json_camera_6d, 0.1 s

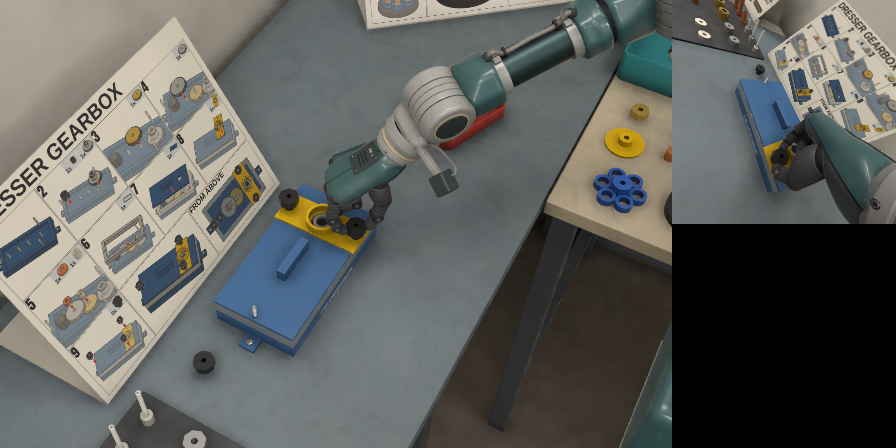R 26 1 1215, 0 60 80, -98 16 -12, 12, tips 15 27 124, 16 64 125, 7 45 63, -10 43 56, -22 42 51. Base. Camera 1043, 0 -61 -79
{"arm": {"position": [0.026, 0.001, 1.215], "rotation": [0.197, 0.781, -0.593, -0.980, 0.159, -0.116], "gripper": 0.012, "thumb": [0.015, 0.027, 0.124], "index": [0.016, 0.064, 0.125], "middle": [0.007, 0.045, 0.063], "ring": [-0.010, 0.043, 0.056], "little": [-0.022, 0.042, 0.051]}, "base": [0.000, 0.000, 0.000]}

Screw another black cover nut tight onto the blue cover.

{"arm": {"position": [0.027, 0.001, 1.216], "rotation": [-0.107, 0.796, -0.596, -0.994, -0.082, 0.069], "gripper": 0.000, "thumb": [0.018, 0.043, 0.120], "index": [0.018, 0.050, 0.120], "middle": [0.007, 0.044, 0.063], "ring": [-0.010, 0.043, 0.056], "little": [-0.022, 0.042, 0.051]}, "base": [0.000, 0.000, 0.000]}
